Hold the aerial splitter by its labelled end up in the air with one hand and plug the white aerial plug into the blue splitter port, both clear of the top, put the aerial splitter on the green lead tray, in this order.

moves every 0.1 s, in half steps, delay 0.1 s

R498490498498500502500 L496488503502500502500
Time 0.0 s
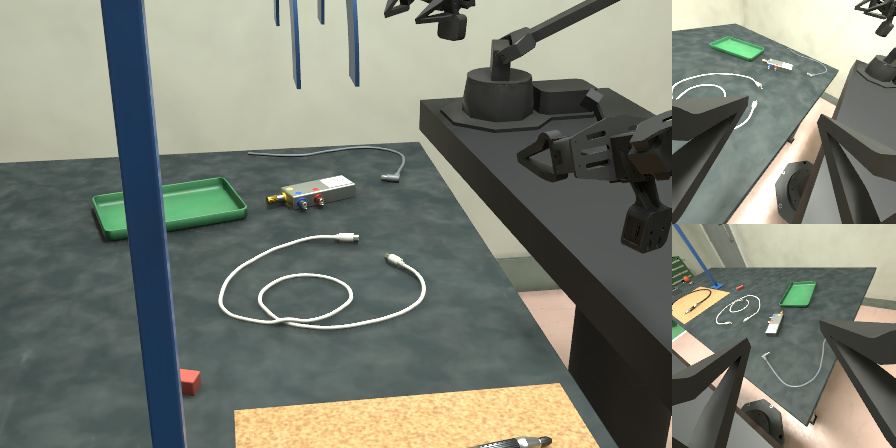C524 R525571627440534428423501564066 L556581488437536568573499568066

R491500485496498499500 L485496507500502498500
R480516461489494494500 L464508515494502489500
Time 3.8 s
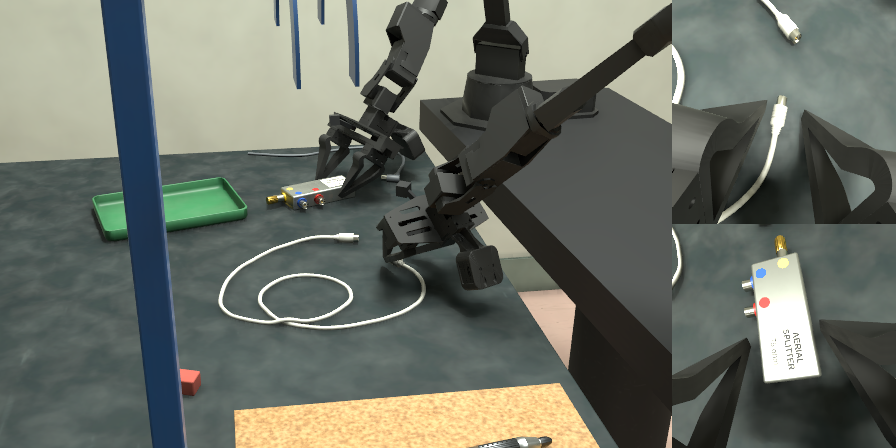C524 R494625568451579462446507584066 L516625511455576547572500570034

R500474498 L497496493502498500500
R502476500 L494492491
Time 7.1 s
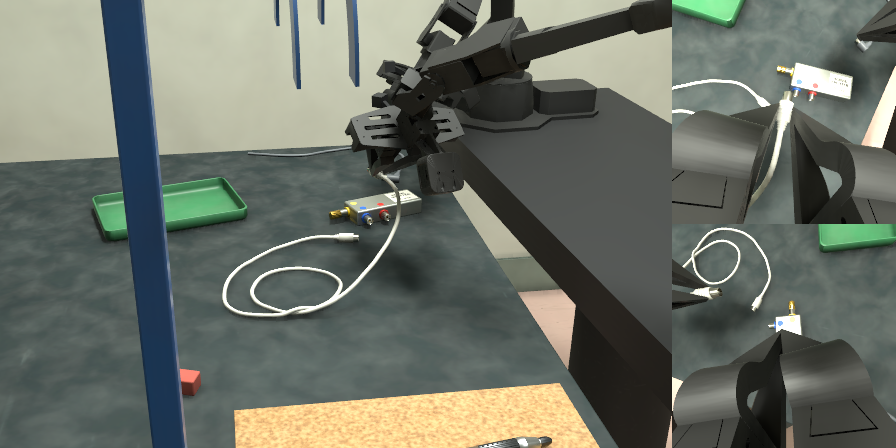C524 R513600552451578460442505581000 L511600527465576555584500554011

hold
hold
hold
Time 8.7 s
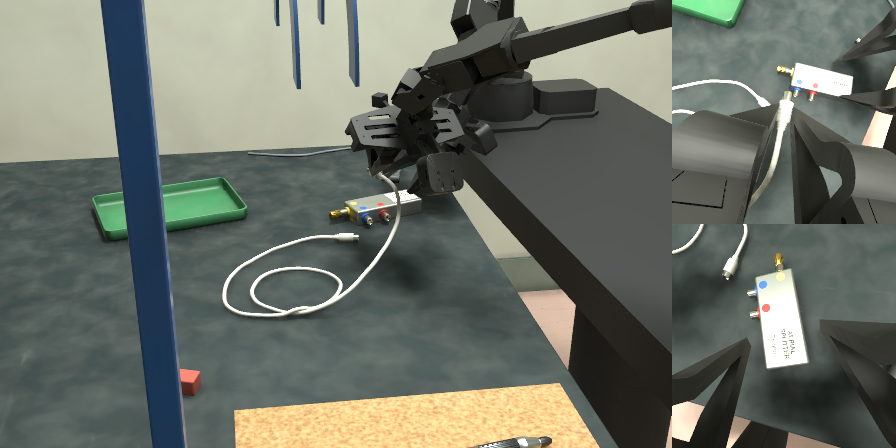C524 R520621555451580465450507586066 L511600527465576555584500554011

R497524496
R497518496
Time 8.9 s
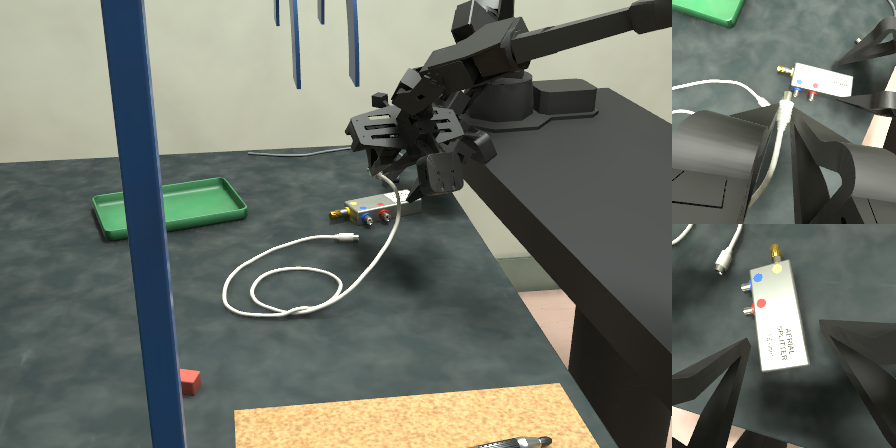C524 R520623555451580466450506587066 L511600527465576555584500554011

R497506496498500500500
R495498495
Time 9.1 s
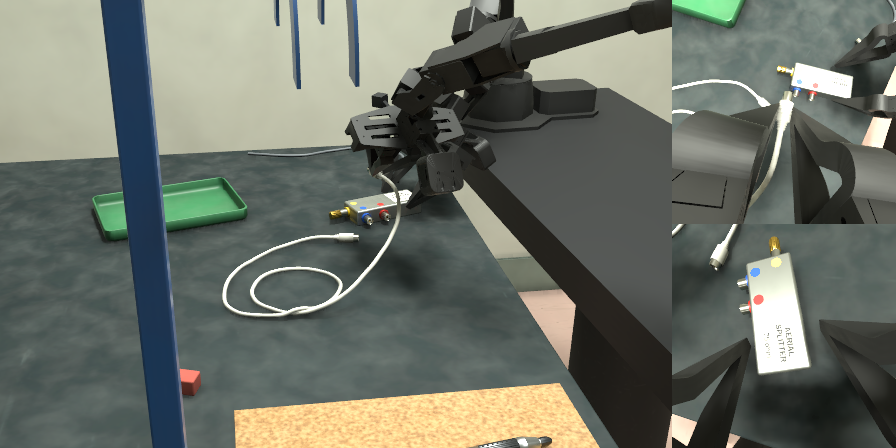C524 R520626555451580466450506586066 L511600527465576555584500554011

hold
hold
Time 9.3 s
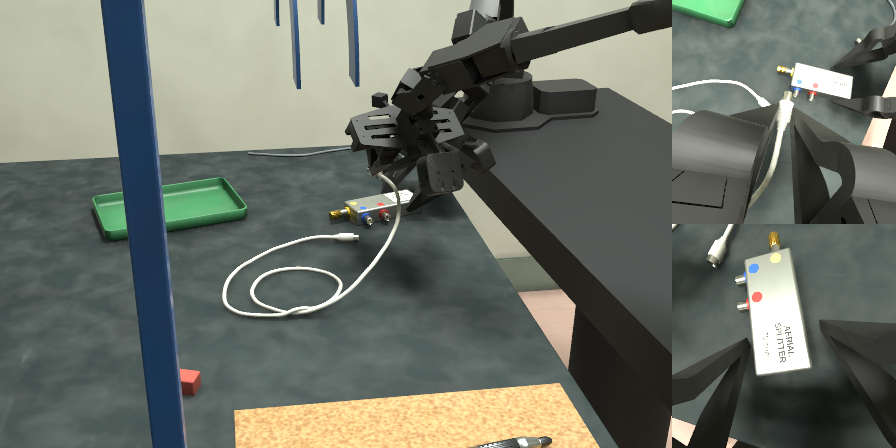C524 R520626555451580466450506586066 L511600527465576555584500554011

hold
R495488493
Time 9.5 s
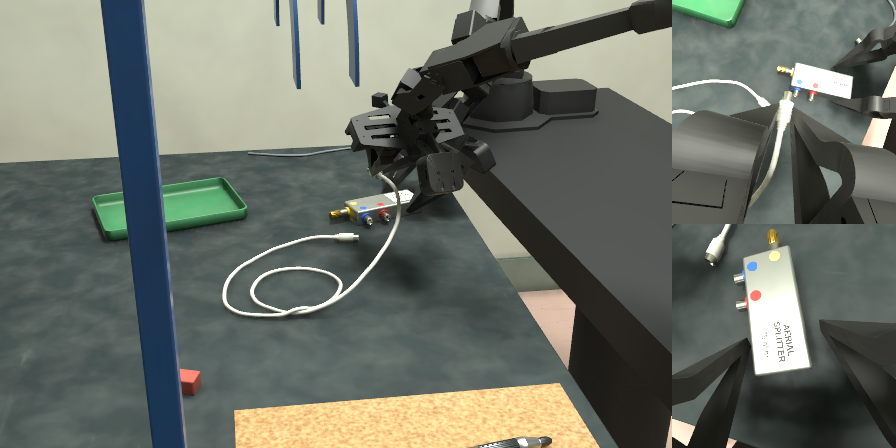C524 R520626555451580466450506586066 L511600527465576555584500554011

hold
R499486486494498501500
R502484479494498501460
R504484477494498501460
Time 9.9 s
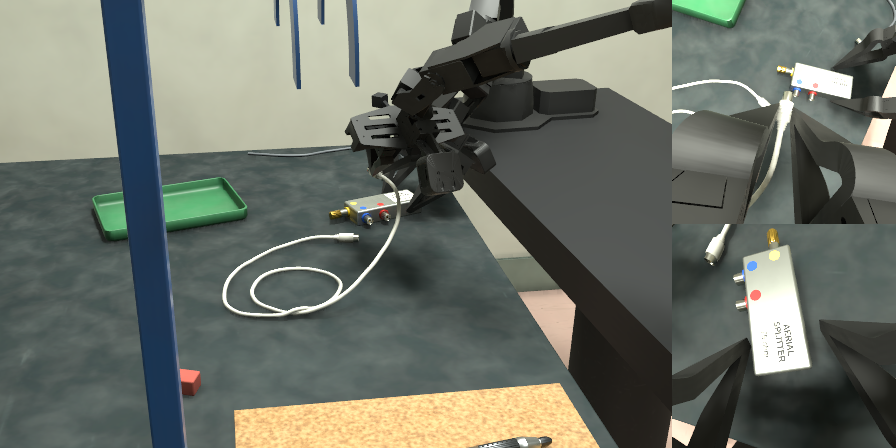C524 R520626555451580465450507586046 L511600527465576555584500554011

R502484479494498501460
R502484481494498501490
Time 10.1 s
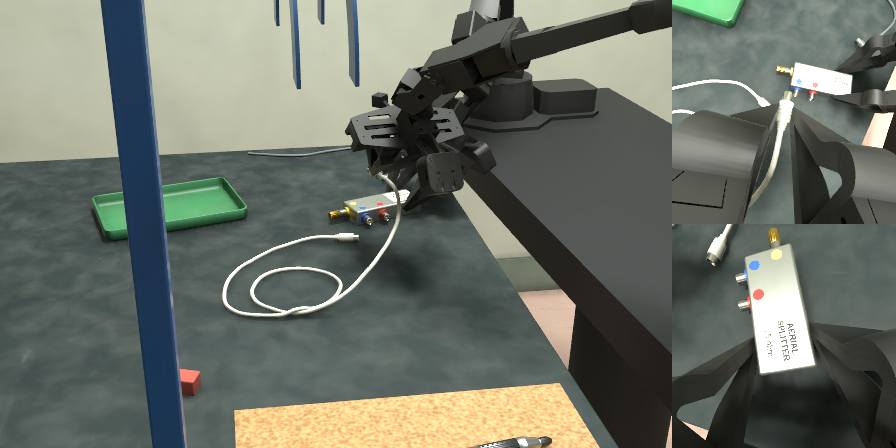C524 R520626555451580465450507586046 L511600527465576555584500554011

R503478483494496501490 L494470503505498505500
R502448481493498503490 L496460501509496504500
R499410482 L498450498515492503500
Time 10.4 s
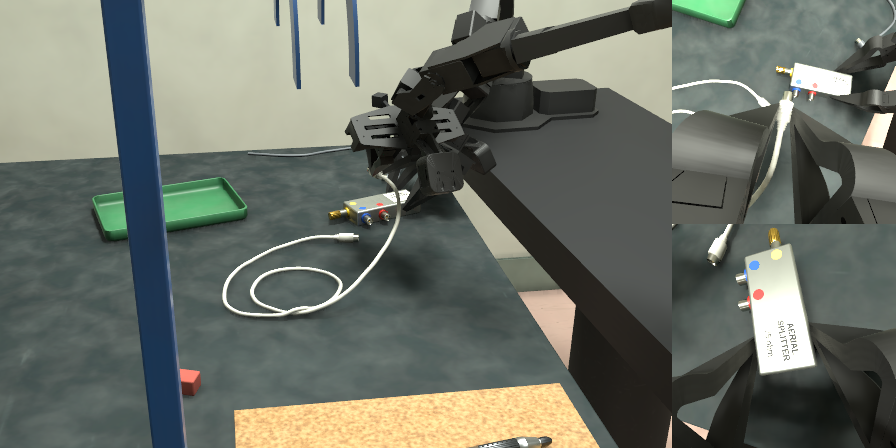C524 R521626555452581466450506586046 L511600528465576555584499554011

R490376482491496504500 L497448496517488503500
R479350478487496505500 L497444496517488503500
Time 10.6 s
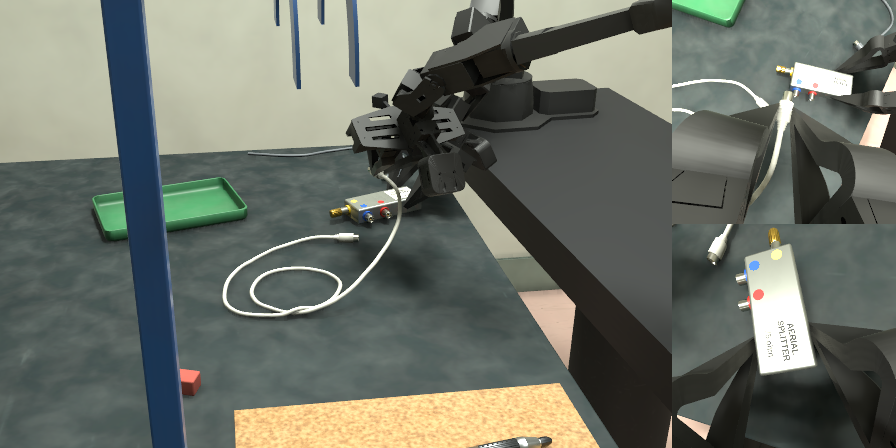C524 R521622555452581466449505586046 L511599528465575557583497556011

R471352477485494505500 L495446495515488503500
R464364481487494505500 L495452497515490501500
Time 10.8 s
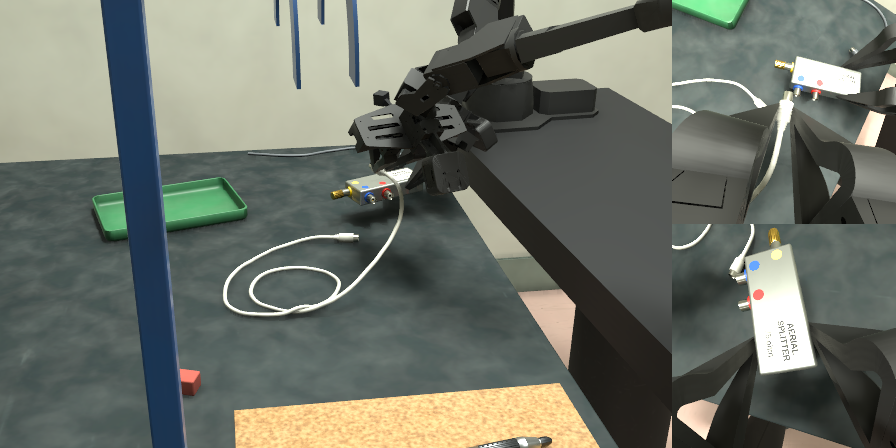C524 R519611554452580464446505584046 L511598528464573558581494558011

R462378483487492507500 L495454497515490501500
R466392482487492507500 L493454497513490502500
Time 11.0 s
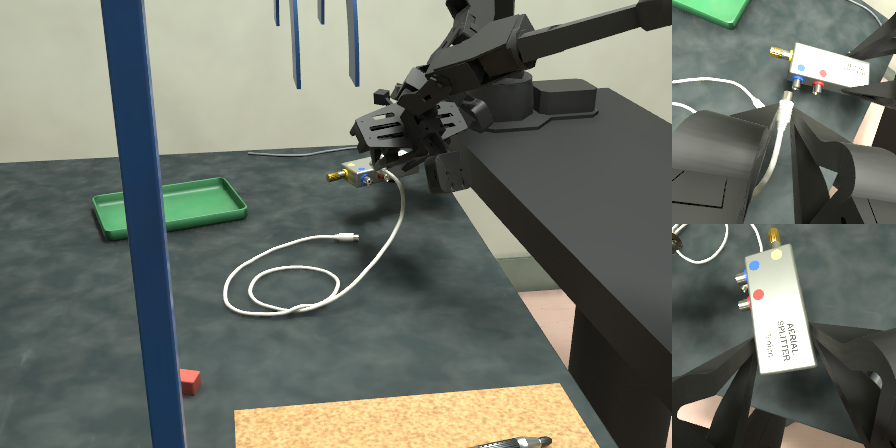C524 R517605553453580463444505582046 L512598528464573559580492559011

R472410483487494507500 L493454497511492504500
R479426486
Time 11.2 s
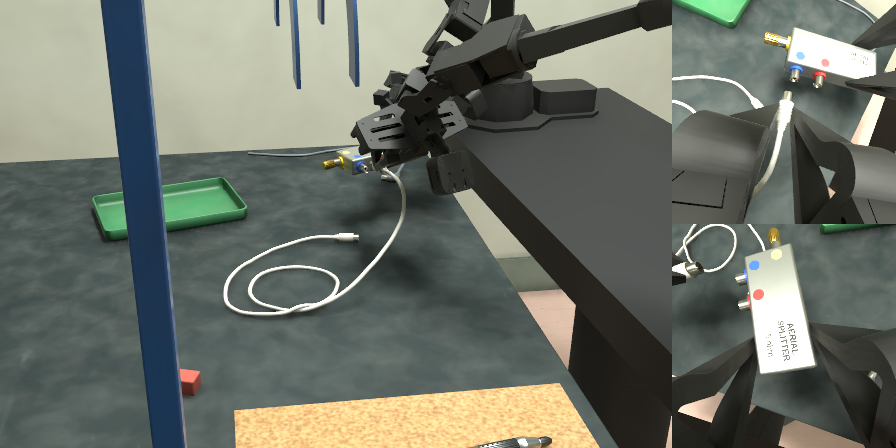C524 R516603553453579461442505581046 L512598528464572559579490560011

R483438487487498505500
hold
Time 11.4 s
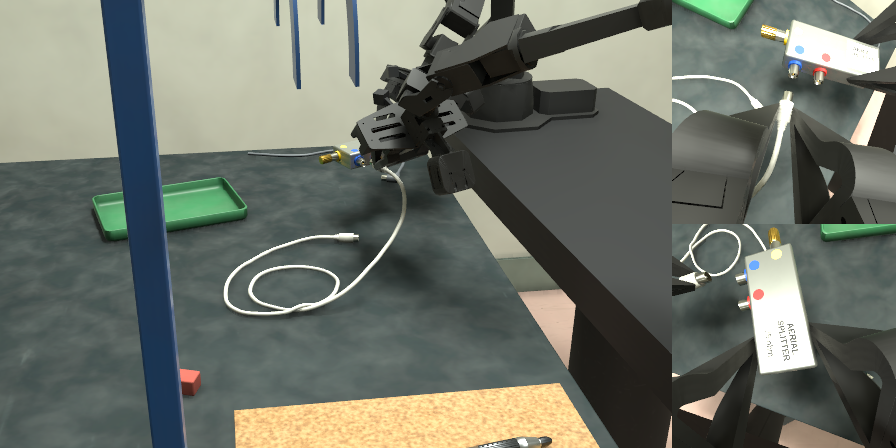C524 R515601553453579461442506581046 L512597528464572559579490561011

hold
hold
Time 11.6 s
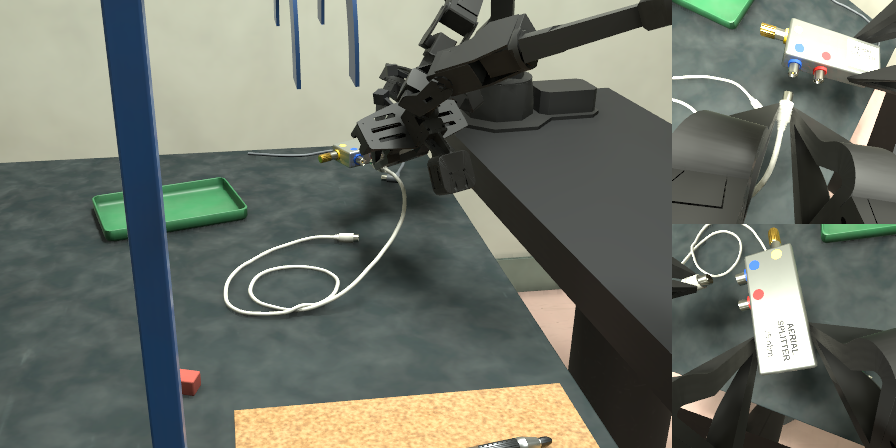C524 R515601553454579460442506581046 L512597528464572559579490561011

L489472506503498504500
L487484517498498500500
L482486524498498500500
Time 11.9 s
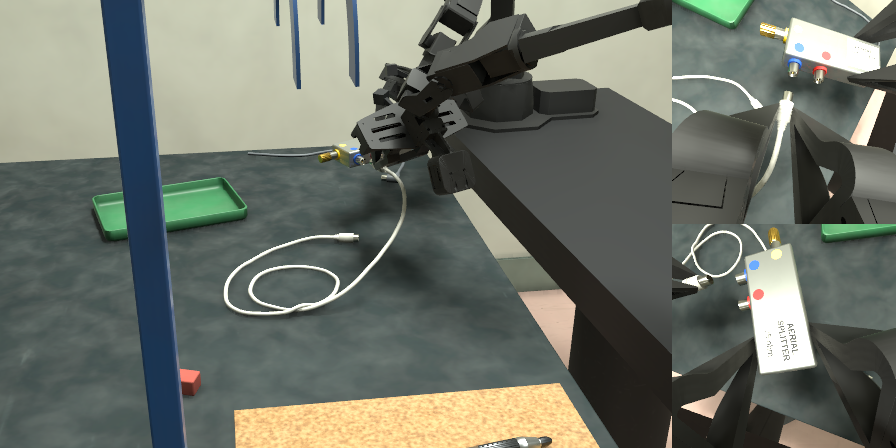C524 R515601553454579460442506581046 L512598528464572559578490561011

L482488532498498500500
L484482532
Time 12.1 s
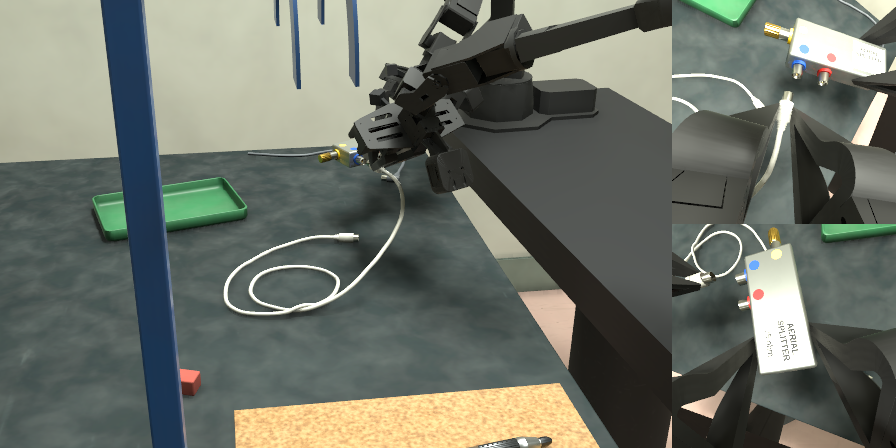C524 R515601553454579460442506581046 L510599529464574557577489563011

L485476529
hold
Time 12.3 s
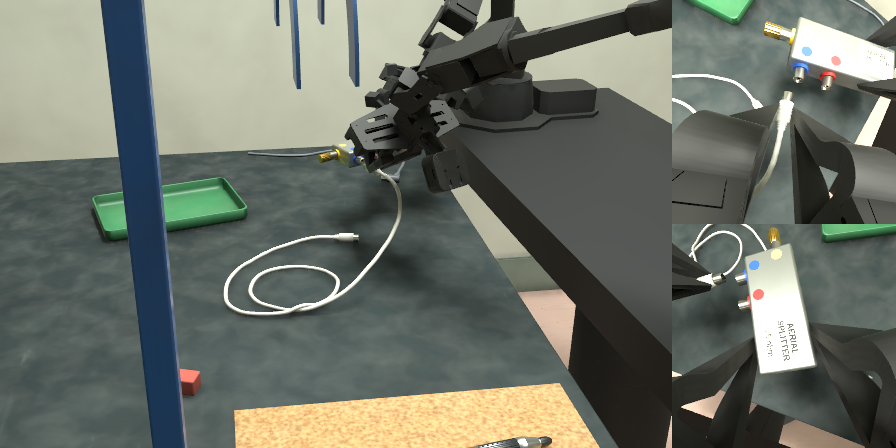C524 R515601553454579460442506581046 L509599530465575556577489563011

hold
hold
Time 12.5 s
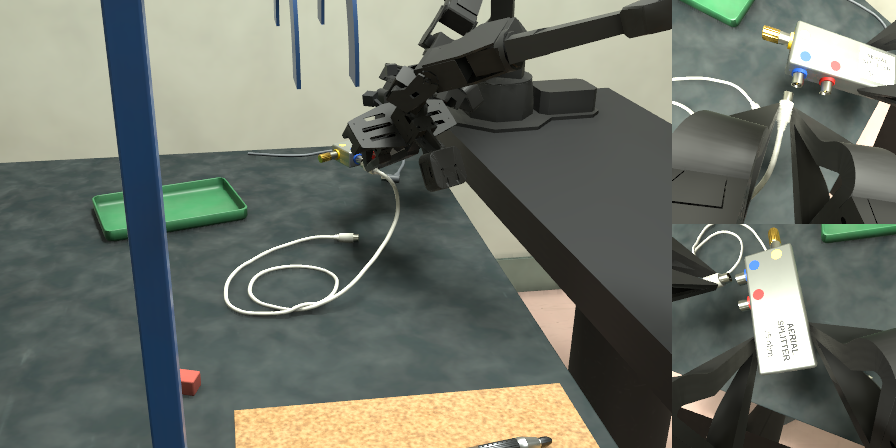C524 R515601553454579460442506581046 L509599531464575556577490563011

hold
L501458516505502507500
L504446520506502509500
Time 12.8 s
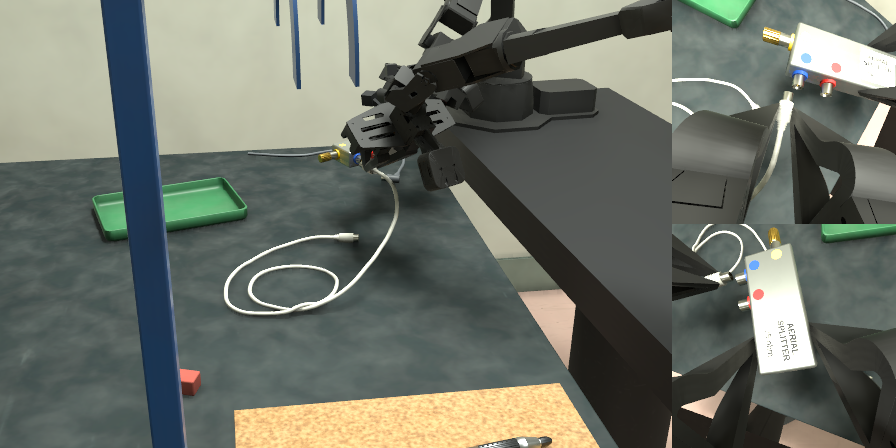C524 R515601553454579460442506581046 L509599531464575556577490563011

L503456524503502507500
L499468525503502506500
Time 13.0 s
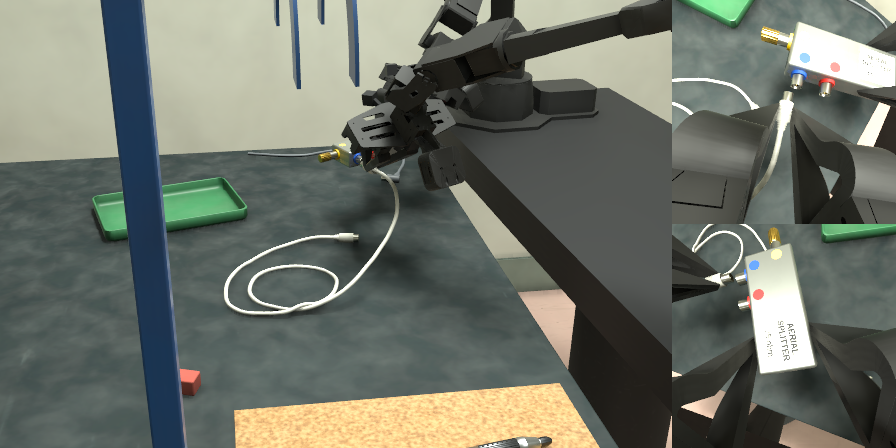C524 R515601553454579460442506581046 L509599532465575556577490562011

L496472521
hold
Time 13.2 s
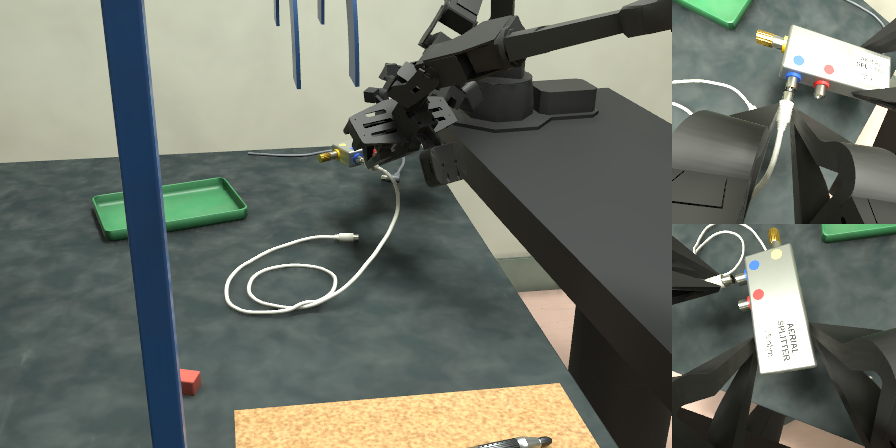C524 R515601553454579460442506581046 L509599533465575556578490562011

hold
hold
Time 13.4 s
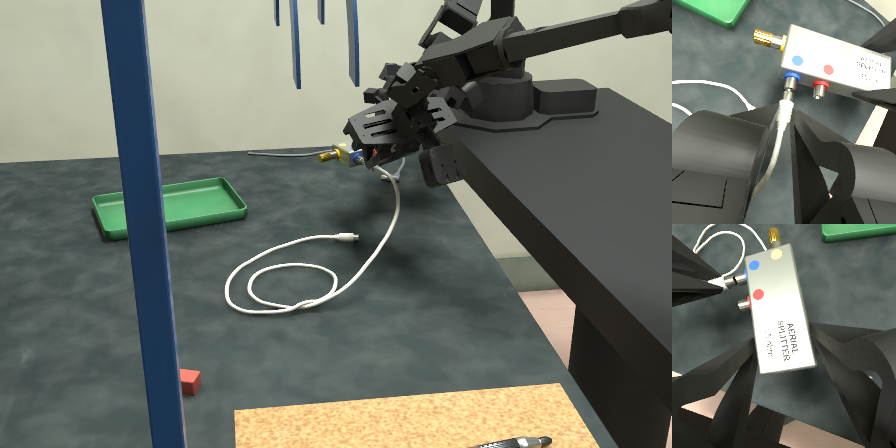C524 R515601553454579460442506581046 L509599533465575556578490562011

L492472514
hold
L490470514503498506500
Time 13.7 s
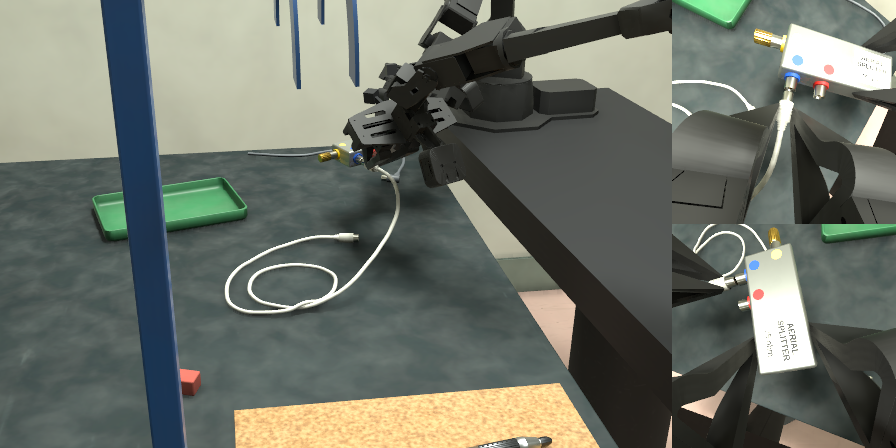C524 R515601553454579460442506581046 L509599533465575556578490562011

L490472512
L492472514
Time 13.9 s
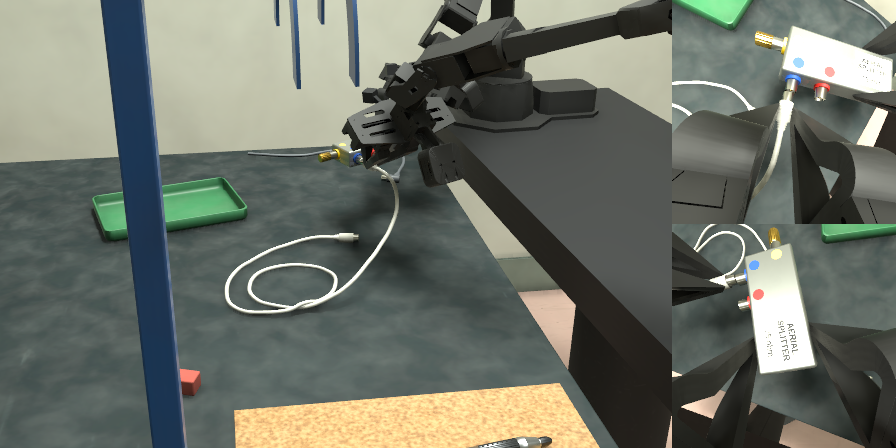C524 R515601553454579460442506581046 L509599533464575555577491563011

L493472518
L494472520505502503500
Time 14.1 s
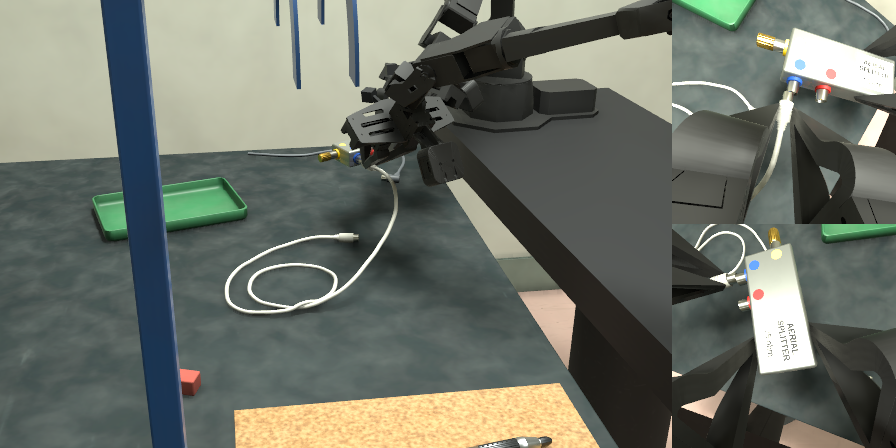C524 R515601553454579460442506581046 L508599533464575555577491563011

L492472520
L494472520
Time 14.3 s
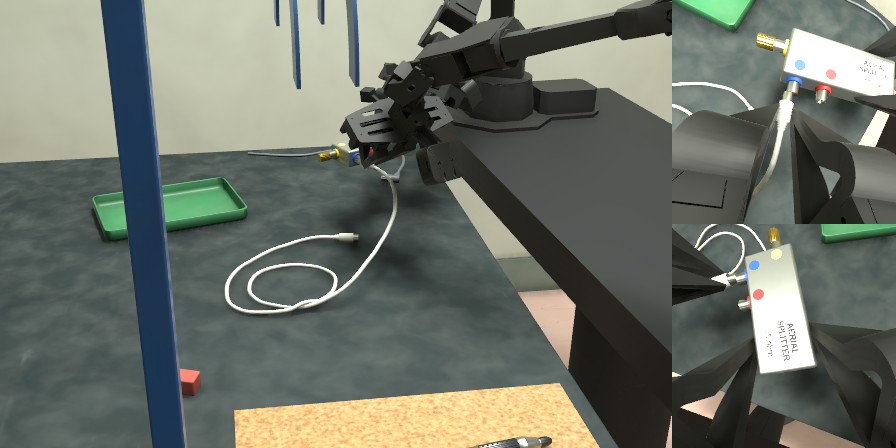C524 R514601553453579460442507581046 L508599534465576555577490563011

hold
hold
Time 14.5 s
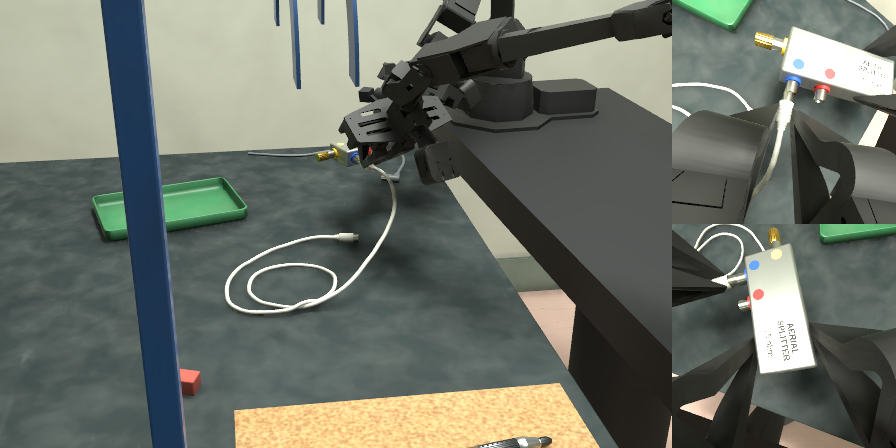C524 R514601553453579461442507581046 L508599534465576555577490563011

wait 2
L495460507505502507500
L494454503
L493460505
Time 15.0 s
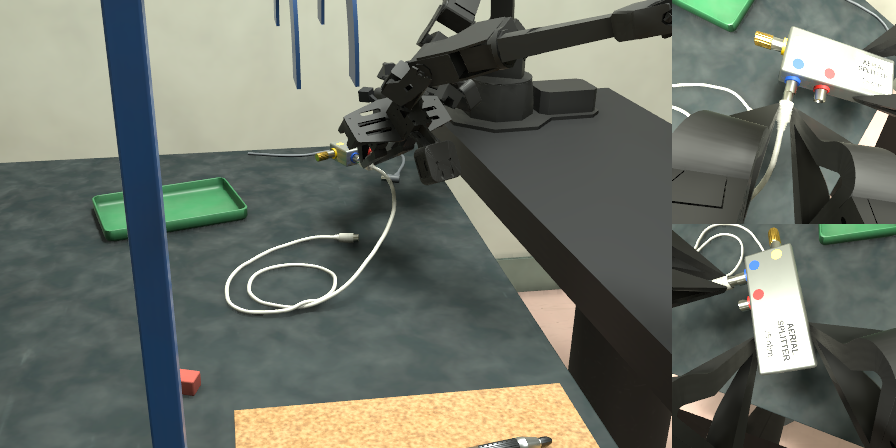C524 R514601553453579461442507581046 L508599534465576555578490562011

L487468509505500505500
L486468513
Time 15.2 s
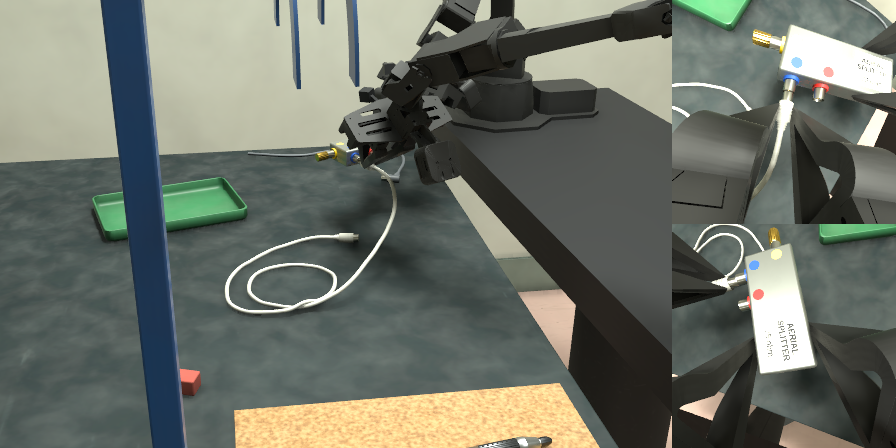C524 R514601553453579461442507581046 L508599534466576555578490562011

L487470517
L489472516505500505500
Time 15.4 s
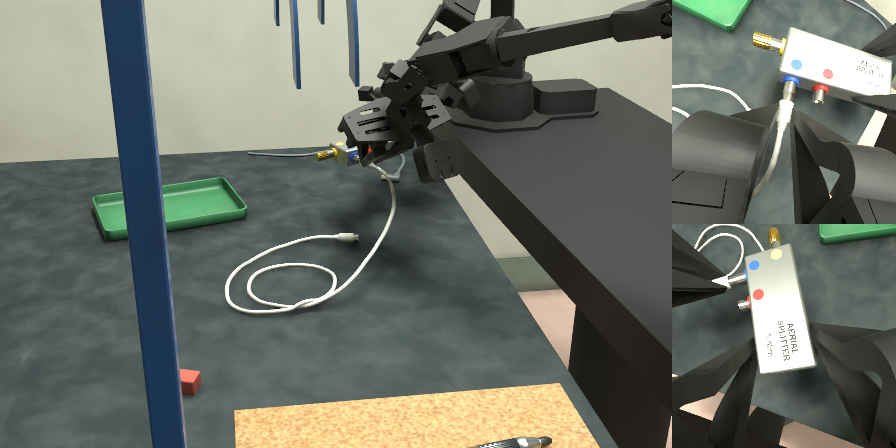C524 R514601553453579461443507582046 L507599535466576555578490562011

hold
hold
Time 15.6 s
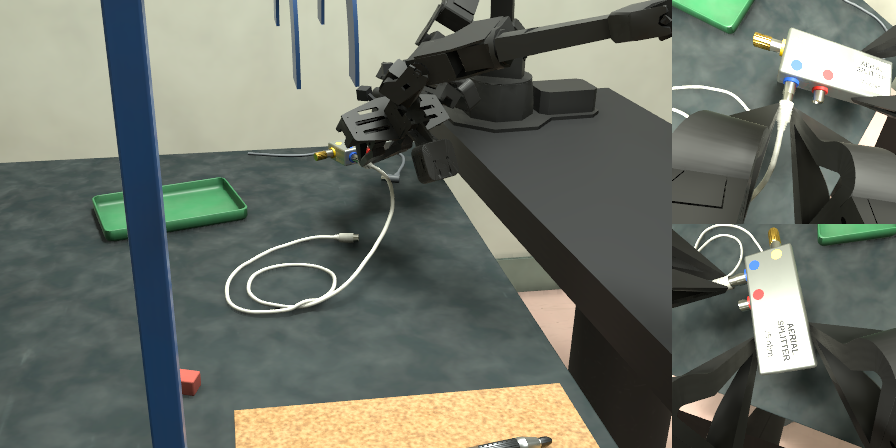C524 R513601553453579461443506582046 L507599535466576555578490562011

L494472513
R505454483 L497470515
R512458477491492506500 L505466524505504507500
R523462471491488506500 L515460534505506507500
R539460460489482506500 L528458552507510507500
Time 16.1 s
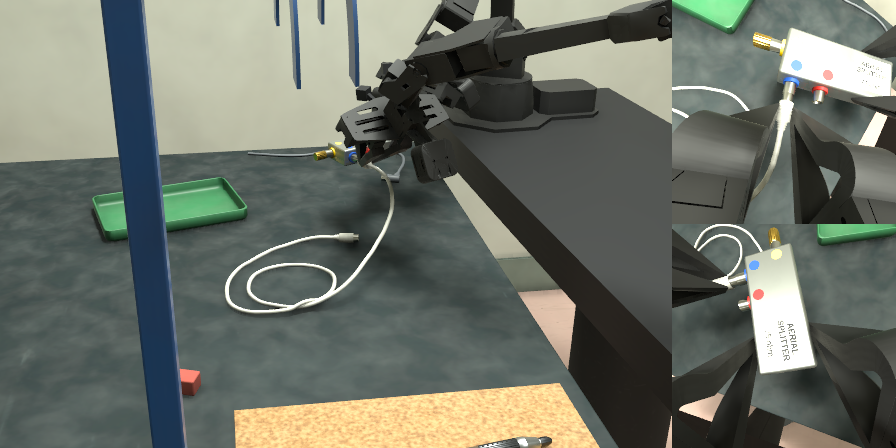C524 R513601553453579461442506582046 L507599535466576555578490562011

R557456446487476507500 L542458569508514509500
R573454435485472507500 L553456583510516508500
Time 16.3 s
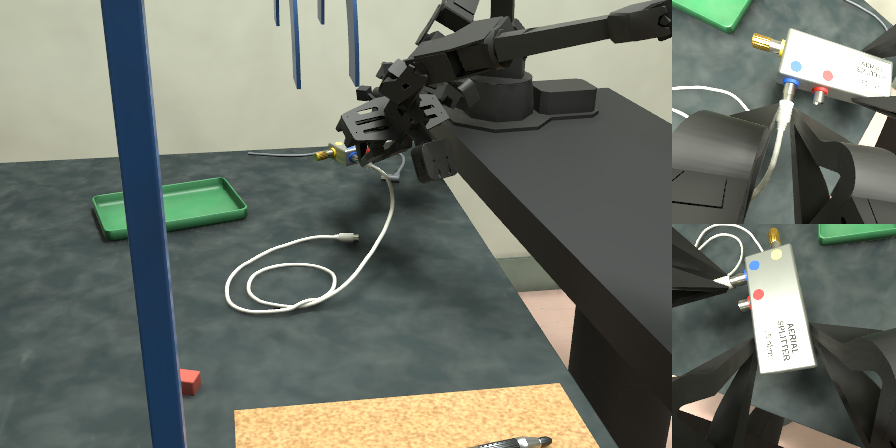C524 R514601553453579460442506581046 L507599535466576555578490562011

R588450426485466507500 L564454600510520508500
R600448417483462507500 L575452612512522508500
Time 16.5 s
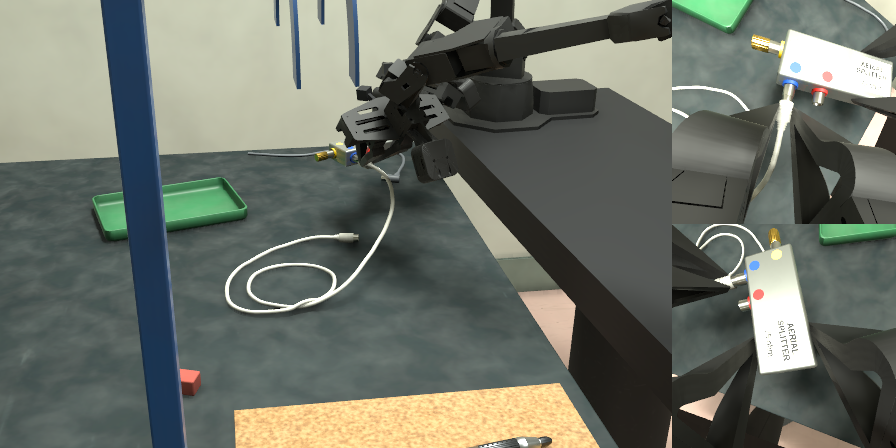C524 R514601553454579460441506581046 L508599535466576555578491562011

R609446412481458508500 L582452621512524508500
R611444409 L581450623
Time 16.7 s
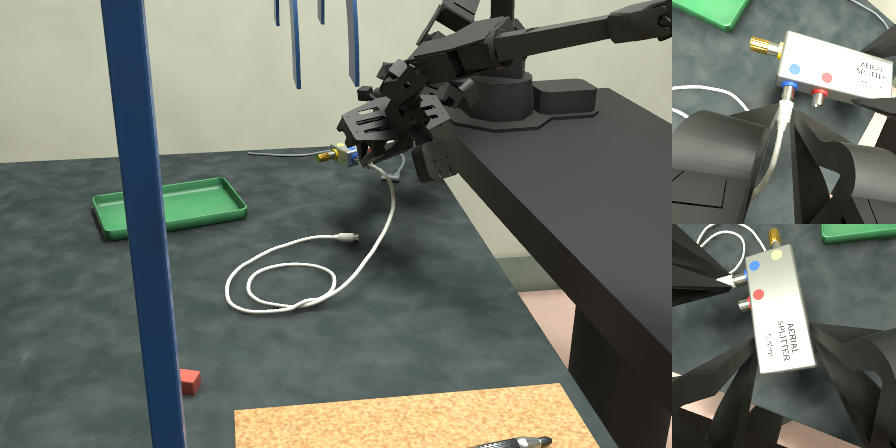C524 R515601553455579459440507580046 L508599536466576555579491561012

R605444412482462510500
L580446621
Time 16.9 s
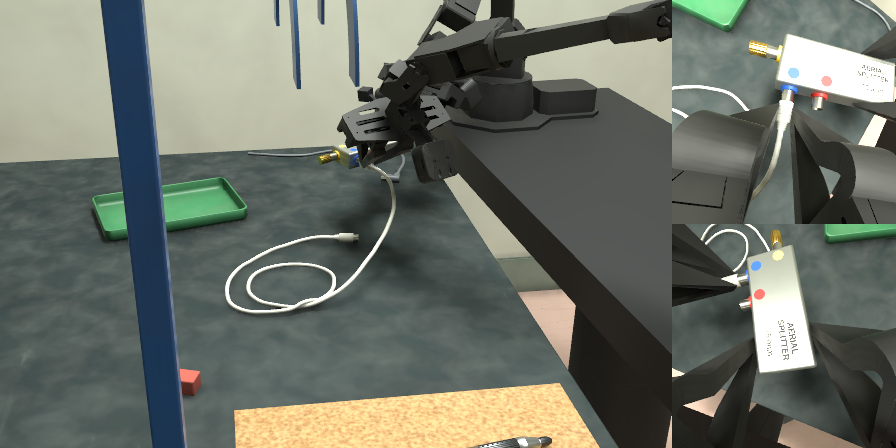C524 R515600552455579459440506580046 L508600536466577555579491561012

hold
R602446417483464507500 L579446615
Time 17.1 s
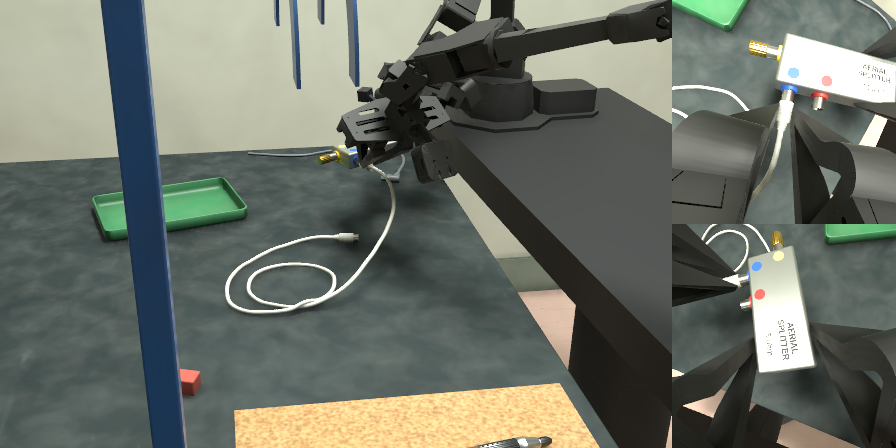C524 R515600552454579459440506579046 L508600535466577555579491561012

R582452431485472507500 L563450592512518508500
R558458450487480505500 L543456563510514508500
R531464470491488504500 L521460537507508507500
R506468491493496503500 L500464512505502507500
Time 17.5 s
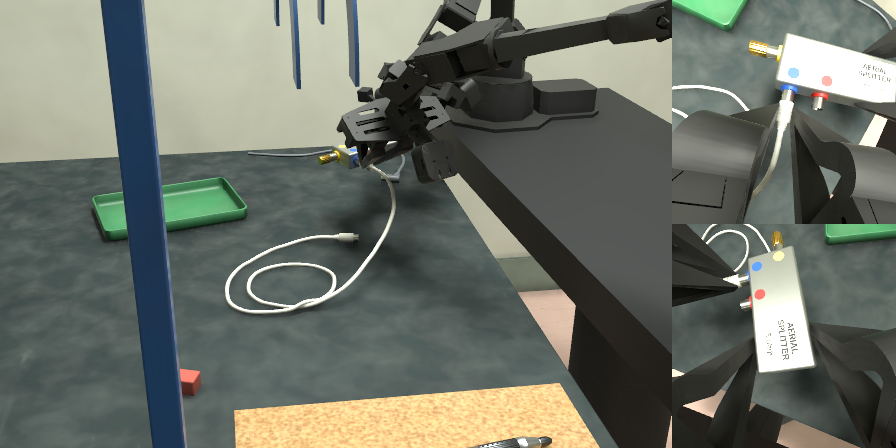C524 R515601552454579459440506580046 L508600535467577555579492561012

R489470504494502503500 L487466496505496505500
R476472515496506503500 L477466484505494505500
R482472512494504503500 L482464489
R489470504494502503500 L487464496505496507500
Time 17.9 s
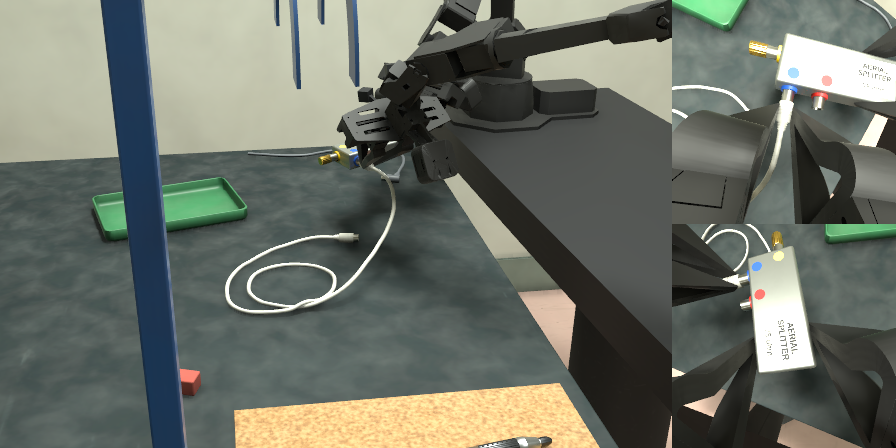C524 R515601552454579459440506579046 L508600535467577555579491561012

R491470504 L487462498505498507500
hold
R492472502 L489464498
hold
L489464498505498507528
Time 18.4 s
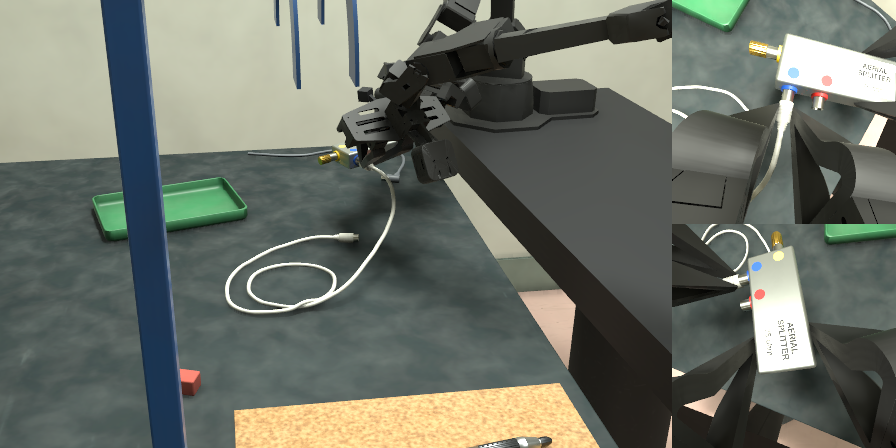C524 R515600552454579459440506579046 L508600535466577555579491561012

hold
hold
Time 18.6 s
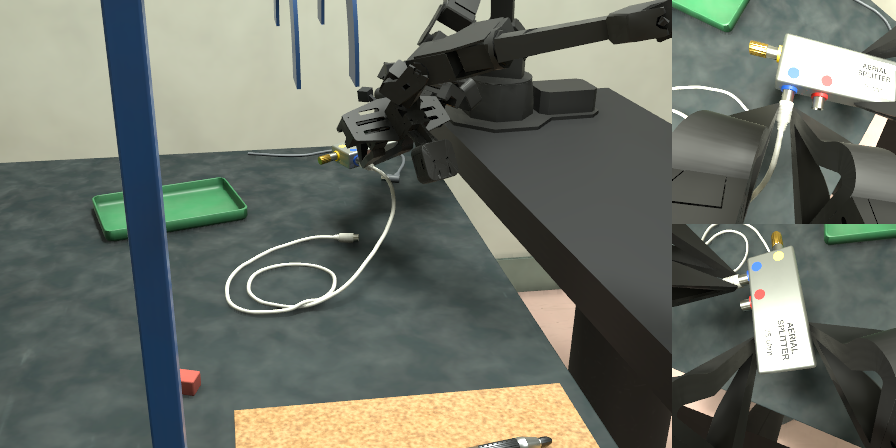C524 R515601553454579460440506580046 L508600535466576555579491561040

hold
L493460493
L505438483
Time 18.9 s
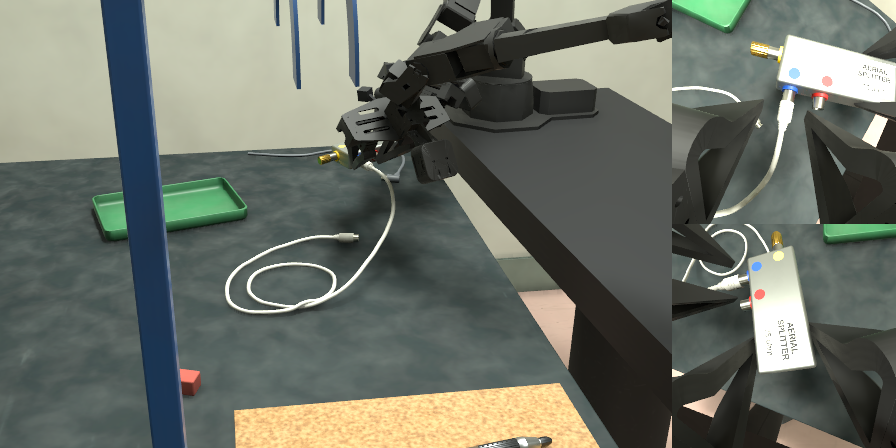C524 R515601553454579460440506580046 L508600535466576555579491561040

R489472498 L520412466503498506500
R473474497494504503500 L542388445
